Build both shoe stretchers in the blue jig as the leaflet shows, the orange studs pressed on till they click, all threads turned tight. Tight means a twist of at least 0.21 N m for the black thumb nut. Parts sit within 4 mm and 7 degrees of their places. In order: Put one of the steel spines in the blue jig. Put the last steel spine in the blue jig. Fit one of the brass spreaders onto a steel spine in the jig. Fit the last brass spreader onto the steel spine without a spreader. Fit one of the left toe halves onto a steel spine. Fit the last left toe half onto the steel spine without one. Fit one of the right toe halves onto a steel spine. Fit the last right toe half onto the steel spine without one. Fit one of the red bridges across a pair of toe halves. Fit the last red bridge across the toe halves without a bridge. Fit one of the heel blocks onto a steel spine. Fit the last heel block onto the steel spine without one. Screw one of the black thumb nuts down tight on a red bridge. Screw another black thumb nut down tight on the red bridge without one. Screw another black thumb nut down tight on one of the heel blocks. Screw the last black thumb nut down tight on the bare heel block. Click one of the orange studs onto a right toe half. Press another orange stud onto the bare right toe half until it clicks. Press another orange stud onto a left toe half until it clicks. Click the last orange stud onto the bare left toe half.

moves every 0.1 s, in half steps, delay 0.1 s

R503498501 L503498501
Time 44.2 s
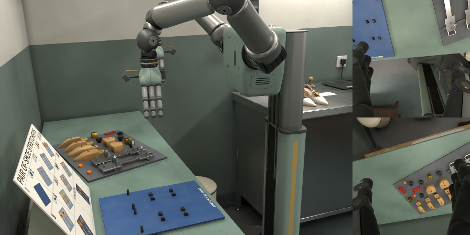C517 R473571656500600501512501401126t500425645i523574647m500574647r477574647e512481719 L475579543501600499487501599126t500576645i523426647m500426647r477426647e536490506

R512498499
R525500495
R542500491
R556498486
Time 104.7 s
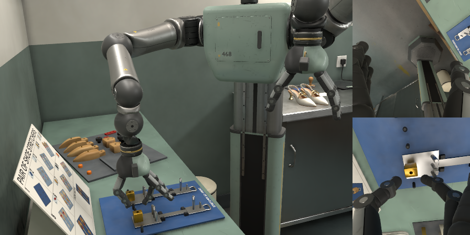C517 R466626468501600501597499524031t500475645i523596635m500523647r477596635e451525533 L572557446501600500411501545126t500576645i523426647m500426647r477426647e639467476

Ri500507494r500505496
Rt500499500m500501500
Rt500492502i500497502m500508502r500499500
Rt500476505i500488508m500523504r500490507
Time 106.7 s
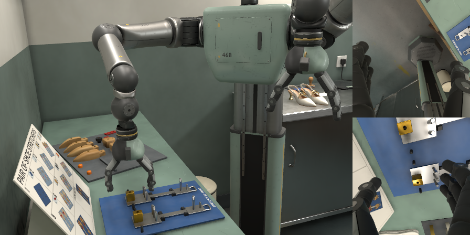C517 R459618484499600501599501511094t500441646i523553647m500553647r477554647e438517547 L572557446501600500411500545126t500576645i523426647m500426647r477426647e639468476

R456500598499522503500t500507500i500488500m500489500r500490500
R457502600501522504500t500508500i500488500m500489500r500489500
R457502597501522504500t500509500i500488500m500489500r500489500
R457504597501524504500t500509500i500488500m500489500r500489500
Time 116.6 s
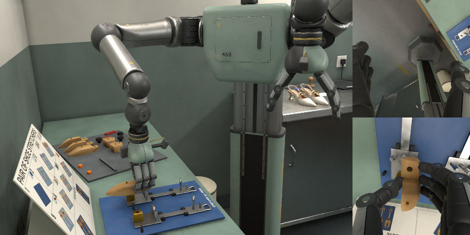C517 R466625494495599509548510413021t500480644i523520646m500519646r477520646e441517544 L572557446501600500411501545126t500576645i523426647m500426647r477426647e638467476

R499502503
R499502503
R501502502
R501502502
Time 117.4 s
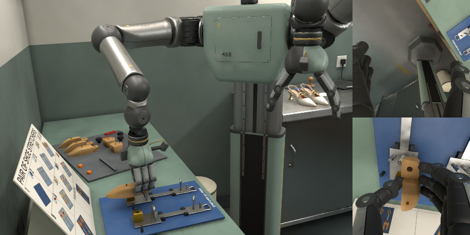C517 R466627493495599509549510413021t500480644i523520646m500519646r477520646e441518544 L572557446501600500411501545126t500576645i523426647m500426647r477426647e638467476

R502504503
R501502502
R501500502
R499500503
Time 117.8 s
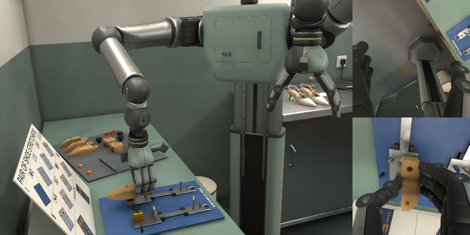C517 R466628493495599509549510413021t500480644i523520646m500519646r477520646e441519544 L572557446501600500411501545126t500576645i523426647m500426647r477426647e638467476

R499502503
R501504502
R501506502
R499508503
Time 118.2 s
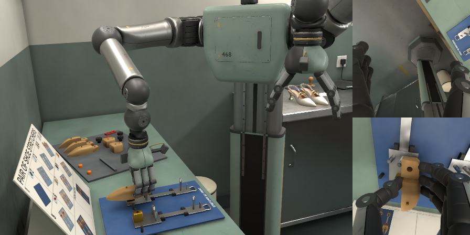C517 R466629493495599509549510413021t500480644i523520646m500519646r477520646e441519543 L572557446501600500411501545126t500576645i523426647m500426647r477426647e638467476

R499510503500502500500
R501510502500504500500
R499510503t500519493r500485495
R499510503e505504494
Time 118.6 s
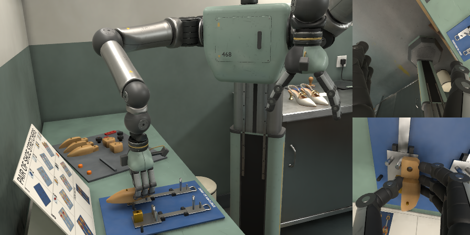C517 R466632493495599509547510412021t500480644i523520646m500519646r477520646e442521543 L572557446501600500411501545126t500576645i523426647m500426647r477426647e638467476

R499510503e505504494
R501508502498502501500e506504491
R501508502
R499506503
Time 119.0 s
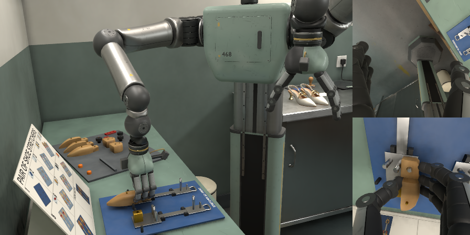C517 R466634493495599509546510412021t500479644i523519646m500519646r477519646e442521542 L572557446501600500411501545126t500576645i523426647m500426647r477426647e638467476

R499504503t500521492i500489497r500487495
R499502503
hold
hold
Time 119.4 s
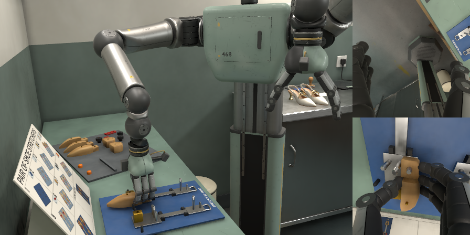C517 R466635494495599509546510412021t500480644i523520646m500519646r477519646e442522542 L572557446501600500411501545126t500576645i523426647m500426647r477426647e638467476

hold
Rt500510496i500494498m500494498r500493497
R501502502t500499500i500499500m500499500r500499500
Ri500501500m500501500r500501500
R501500502
R499498503t500500499i500502500m500501500r500501500
R501494502t500499500m500502500r500501500
R501482502i500502500m500502500r500502500
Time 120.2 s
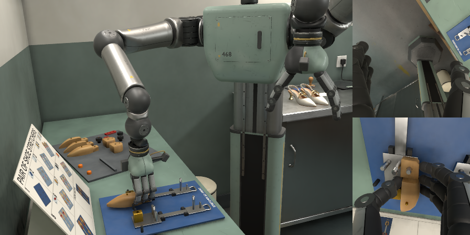C517 R466635493495599509546510412026t500477644i523522646m500521646r477521647e442522542 L572557446501600500411501545126t500576645i523426647m500426647r477426647e638467476

R501466502t500499500m500502500
R501450502
R499444506t500498500i500501500m500502500r500502500
R493452515500498500500t500496500i500503500m500504500r500504500
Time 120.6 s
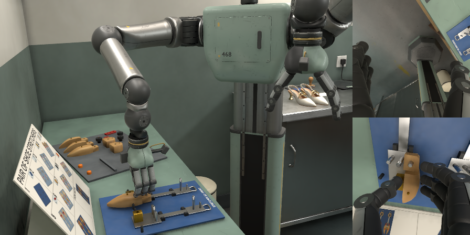C517 R466626494495600508546510412029t500476644i523523647m500523646r477523647e440517544 L572557446501600500411501545126t500576645i523426647m500426647r477426647e638467476

R484464530i500503500r500504500
R470474552503496501500i500503500m500503500
R457482575503494501500t500498500e462482562
R449492588503494501500e459486574
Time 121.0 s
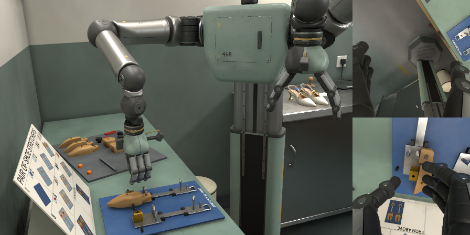C517 R459620504494599509549511414036t500473645i523526647m500526647r477526647e434512554 L572557446501600500411500545126t500576645i523426647m500426647r477426647e638468476

R446496598503492501500e458494587
R444500599503492501500e465496587
R444504599501492502500e470500594
R445502596501494502500e475498597
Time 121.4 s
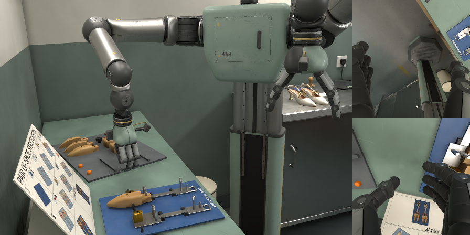C517 R447620525493599510554512417037t500472645i523527647m500526647r477526647e426511575 L572557446501600500411501545126t500576645i523426647m500426647r477426647e638467476

R446502598503494501500
R445500596503492501500
R445502596501492502500
R446502595501492502500
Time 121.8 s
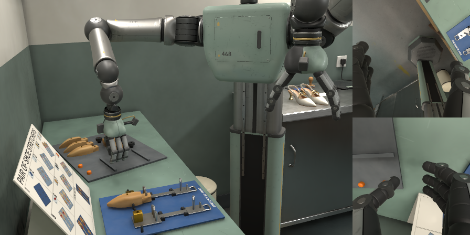C517 R435620546492599510559513420037t500472645i523527647m500526647r477526647e423513599 L572557446501600500411501545126t500576645i523426647m500426647r477426647e638467476

R446502598503492501500
R446502598503492501500
R446500595502494503500
R446500595502494503500
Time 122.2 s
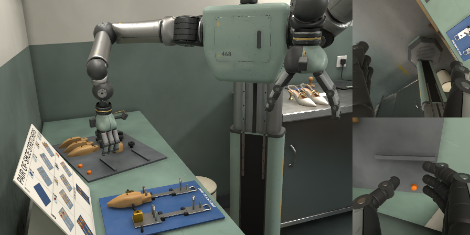C517 R423621567491599511563514424037t500472645i523527647m500526647r477526647e427518624 L572557446501600500411501545126t500576645i523426647m500426647r477426647e638467476

R446502598501492502500
R446502598501492502500e538512581
R445500596502492503500e536500567
R446504595502492503500e534490557
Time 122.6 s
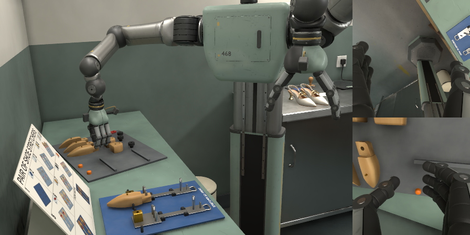C517 R410622588490599512567516428037t500472645i523527647m500526647r477526647e436521643 L572557446501600500411501545126t500576645i523426647m500426647r477426647e638467476

R448510591502492503500
R455518579502494503500
R465526563501496502500
R479530541501496502500
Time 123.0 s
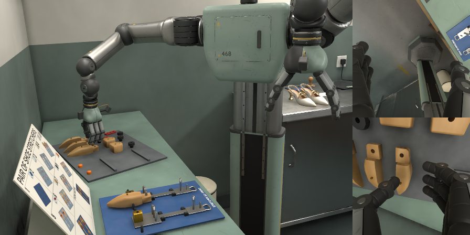C517 R400626605488599512570517431037t500472645i523527647m500526647r477526647e442519651 L572557446501600500411501545126t500576645i523426647m500426647r477426647e638467476

R492528520
R499516506
hold
hold
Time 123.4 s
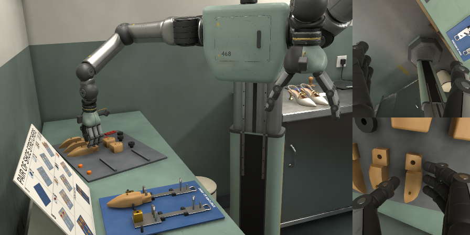C517 R398630608488598513571518432037t500472645i523527647m500526647r477526647e441519651 L572557446501600500411501545126t500576645i523426647m500426647r477426647e638467476

hold
hold
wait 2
R504498499
hold
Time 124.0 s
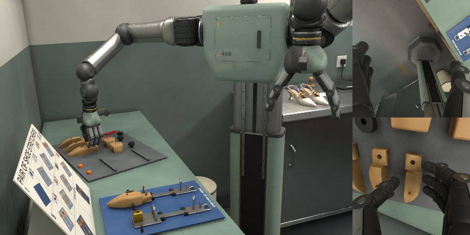C517 R398630608488598513571518432037t500472645i523527647m500526647r477526647e441519651 L572557446501600500411501545126t500576645i523426647m500426647r477426647e638467476

hold
hold
R504506502
R504514502
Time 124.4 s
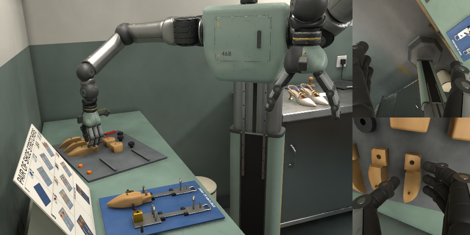C517 R399631608488598513571518432037t500472645i523527647m500526647r477526647e441519651 L572557446501600500411501545126t500576645i523426647m500426647r477426647e638467476

R504518502
R504520502
R503518501
R503512501
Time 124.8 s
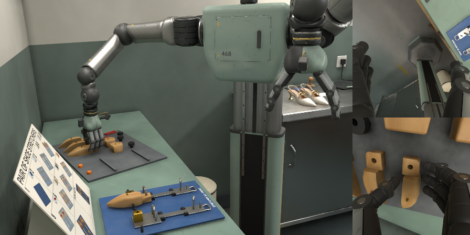C517 R399635608488598513571518432037t500472645i523527647m500526647r477526647e440519649 L572557446501600500411501545126t500576645i523426647m500426647r477426647e638467476

R503506501
hold
hold
Rt500501500i500498500m500498500r500498500
Rt500504500i500495500m500495500r500495500
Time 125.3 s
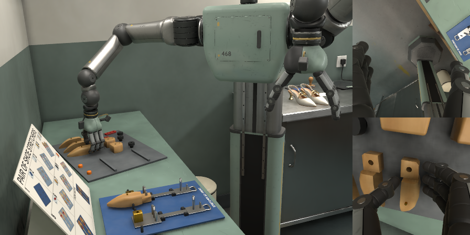C517 R399636608488598513571518432036t500472645i523526647m500526647r477526647e439519648 L572557446501600500411501545126t500576645i523426647m500426647r477426647e638467476

Rt500508500i500491500m500491500r500491500
Rt500510500i500495500m500495500r500495500
Rt500504500i500495500m500495500r500495500
Rt500501500i500499500m500499500r500499500
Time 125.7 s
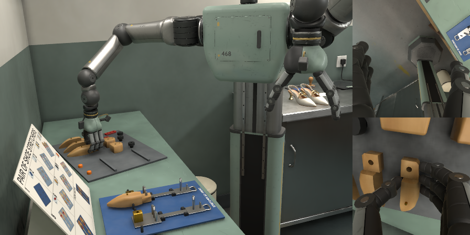C517 R399636608488598513571518432025t500477645i523521647m500520647r477521647e439519648 L572557446501600500411501545126t500576645i523426647m500426647r477426647e638467476

Rt500508497i500494498m500495498r500494498
Rt500517493i500490497m500491497r500490497
Rt500523490i500487496m500488496r500487496
Ri500488496r500488496
Ri500488496m500488496r500487496
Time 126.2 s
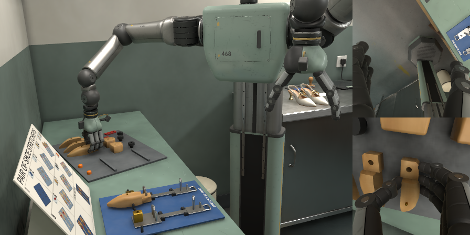C517 R399636608488598513571518432022t500479644i523519646m500518646r477519647e439519648 L572557446501600500411501545126t500576645i523426647m500426647r477426647e638467476

hold
hold
R503482501
R503466498e510502515
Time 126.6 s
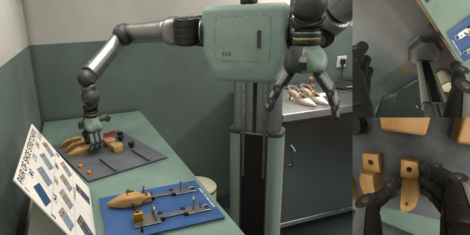C517 R399634608488598513571518432021t500479644i523519646m500518646r477519647e440519649 L572557446501600500411501545126t500576645i523426647m500426647r477426647e638467476

R509458489499502498500e508502512
R518456473e501502502
R530460448500504500500e489504483
R541468426500504500500
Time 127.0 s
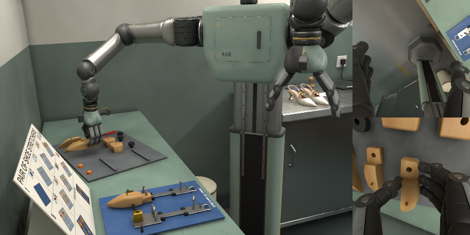C517 R403626599488599512569517430021t500479644i523519646m500518646r477519647e441520650 L572557446501600500411501545126t500576645i523426647m500426647r477426647e638467476

R548476411500506500500
R552484406500506500500
R554488405499506498500
R555490404499506498500
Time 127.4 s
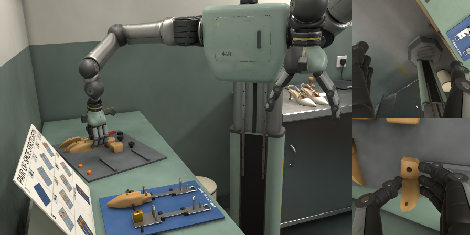C517 R413623581489599512567516427021t500479644i523519646m500518646r477519647e432520637 L572557446501600500411501545126t500576645i523426647m500426647r477426647e638467476

R554490405499506498500
R555490404499506498500
R554490405499506498500
R555490404500506500500
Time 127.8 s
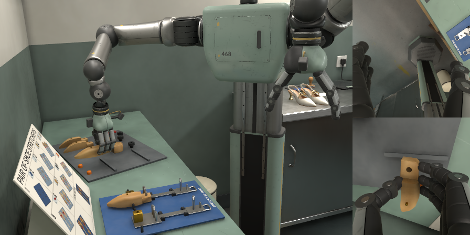C517 R424621560491599512564516424021t500479644i523519646m500518646r477519647e425520617 L572557446501600500411501545126t500576645i523426647m500426647r477426647e638467476

R553490403498506501500e483496390
R555490404497506499500e490484386
R554490405499506498500e499478385
R554490405499506498500e508474381 Le496502498
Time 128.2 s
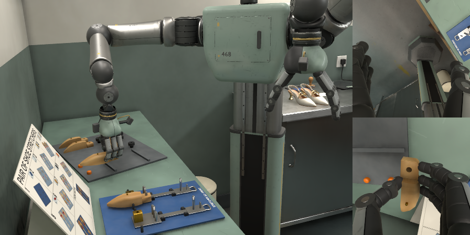C517 R435620539491599512560515422021t500479644i523519646m500518646r477519647e423517593 L572557446501600500411501545126t500576645i523426647m500426647r477426647e638467476

R554490405497506499500e515478388
R554488405498506501500e524484389
R554490405500506500500e531478389
R552490406499506498500e538484396
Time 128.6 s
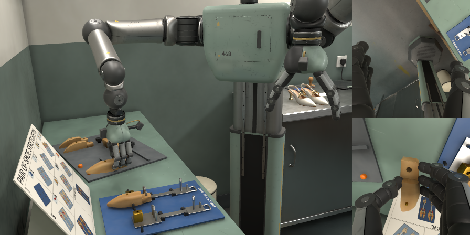C517 R447618518492599513556515419021t500479644i523519646m500518646r477519647e428512568 L572557446501600500411501545126t500576645i523426647m500426647r477426647e638467476

R552488406497506499500e546488401
R554490405497506499500e553486403
R552490406498506501500e559486406
R552490406498506501500
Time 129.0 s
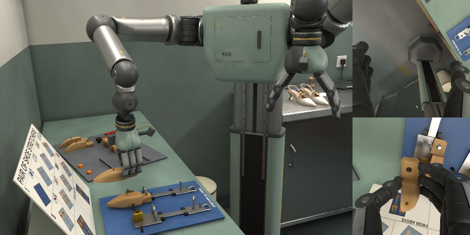C517 R459616494492599512552514416021t500479644i523519646m500518646r477519647e439509547 L572557446501600500411501545126t500576645i523426647m500426647r477426647e638468476

R554490405497506499500
R552494406497506499500
R549500408497506499500
R548508414
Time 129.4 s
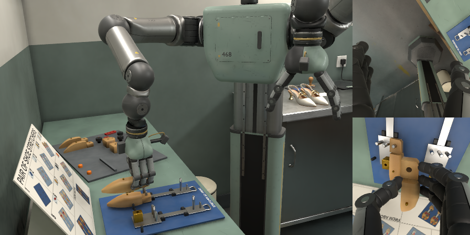C517 R469616476493599512548513413021t500479644i523519646m500518646r477519647e454512531 L572557446501600500411501545126t500576645i523426647m500426647r477426647e638467476

R537522431498504501500
R528532452
R514536474
R506530491
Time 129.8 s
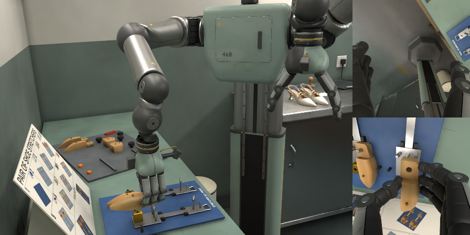C517 R476622464493599512547513413021t500479644i523519646m500518646r477519647e467518521 L573557445501600500411501545126t500576645i523426647m500426647r477426647e638467476

R500518500t500521492i500487496m500489497r500486495
hold
R498500504
hold
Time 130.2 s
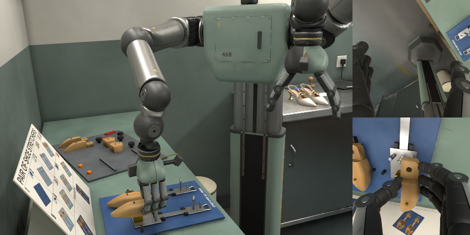C517 R476625463493599511547513412021t500479644i523519647m500518647r477519647e468520521 L572557446501600500411501545126t500576645i523426647m500426647r477426647e638467476

hold
hold
R499498506
R497498507500502500500
R497498507
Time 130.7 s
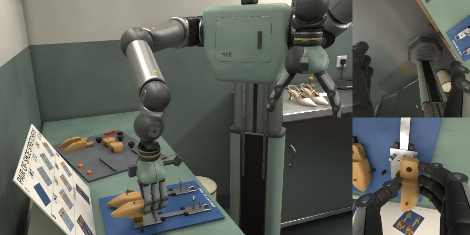C517 R476625463493599511546513412021t500479644i523519647m500518647r477519647e468520521 L572557446501600500411501545126t500576645i523426647m500426647r477426647e638467476

hold
hold
hold
R501498504500496500500
R501500504500494500500
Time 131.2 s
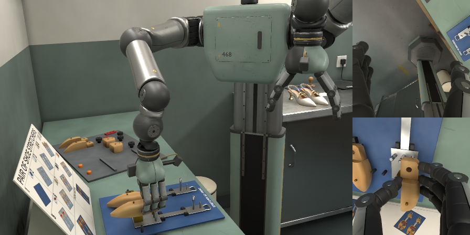C517 R475625464493599511547513413021t500479644i523519647m500518647r477519647e467520521 L572557446501600500411501545126t500576645i523426647m500426647r477426647e638467476

R501502504
R501502504500498500500
R501502504
R499502503
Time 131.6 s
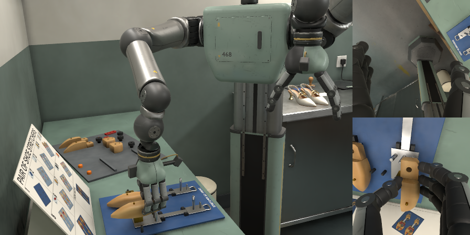C517 R476626464493599511549513414021t500479644i523519647m500518647r477519647e468521521 L572557446501600500411501545126t500576645i523426647m500426647r477426647e638467476

R499502503
hold
R498502504
R498504504
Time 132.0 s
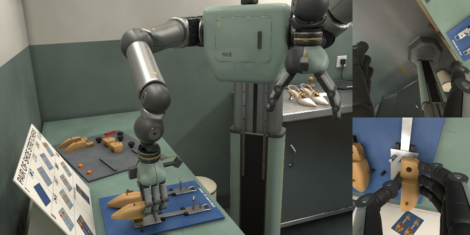C517 R476627464493599511549513414021t500479644i523519647m500518647r477519647e468521521 L572557446501600500411501545126t500576645i523426647m500426647r477426647e638467476

R499504503e511502495
R499502503e509502496
R499502503e508504497
hold
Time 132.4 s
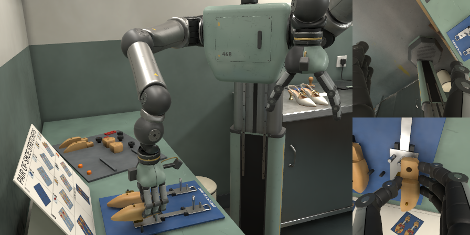C517 R475628464493599511549513414021t500479644i523519647m500518647r477519647e469522520 L572557446501600500411501545126t500576645i523426647m500426647r477426647e638467476

R501500504
R501500504
R499504503
R499508503
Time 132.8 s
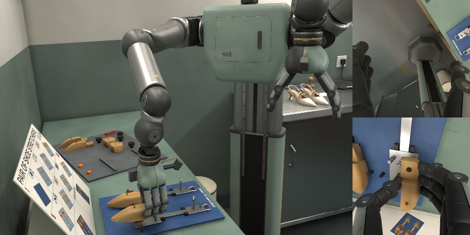C517 R476629464493599511549513414021t500479644i523519647m500518647r477519647e469522520 L572557446501600500411501545126t500576645i523426647m500426647r477426647e638467476

R501510504500502500500
R499510506
R498510504500502500500
R499510503500502500500
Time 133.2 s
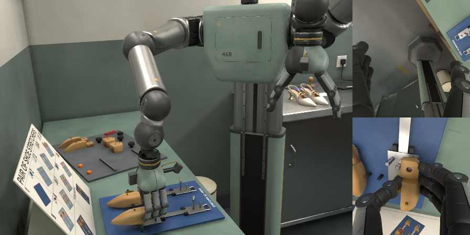C517 R475632464493599512547513413021t500479644i523519647m500518647r477519647e470524520 L572557446501600500411501545126t500576645i523426647m500426647r477426647e638467476

R501510504
R501508504
R498508504498502501500
R499508503
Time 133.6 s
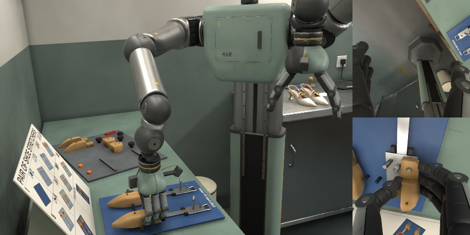C517 R475634464493599512546513412021t500479644i523519647m500518647r477519647e470526520 L572557446501600500411501545126t500576645i523426647m500426647r477426647e638467476

R499506503
R501504504
hold
hold
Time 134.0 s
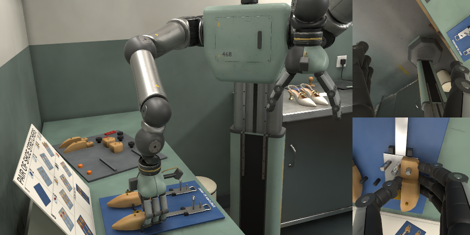C517 R476635464493599511546513412021t500479644i523519647m500518647r477519647e470527520 L572557446501600500411501545126t500576645i523426647m500426647r477426647e638467476

hold
R499500503t500512496i500492498m500493498r500491497
Rt500502500i500499500m500499500r500498500
Rt500499500i500501500m500501500r500501500
R499498503
Rt500500499i500501500m500501500r500501500
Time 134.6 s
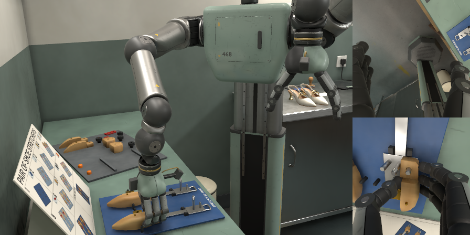C517 R476635464493599511546513412025t500477645i523520647m500520647r477520647e471527520 L572557446501600500411501545126t500576645i523426647m500426647r477426647e638467476

R499494503t500500499i500501500m500501500r500501500
R499482503t500499500i500502500m500502500r500502500
R499466503
R501452504t500499500
